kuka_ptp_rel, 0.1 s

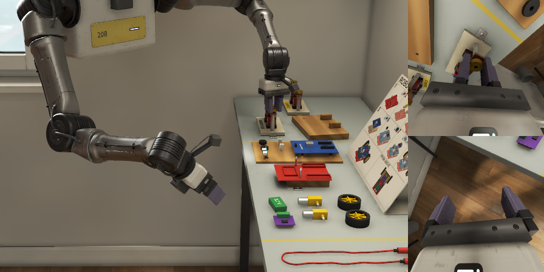R joints 32 13 -15 71 59 -88 112, 596 -153 905, 6 66 -74, 99 -15 -5, 94. L joints 39 84 -73 116 69 -62 -167, 335 458 918, 0 0 -100, -40 -92 0, 24. Torso joints 442. Base. Camera 1554 -1152 1557, -65 68 -35, 72 69 0

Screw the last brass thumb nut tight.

L: GRIP(36.3)
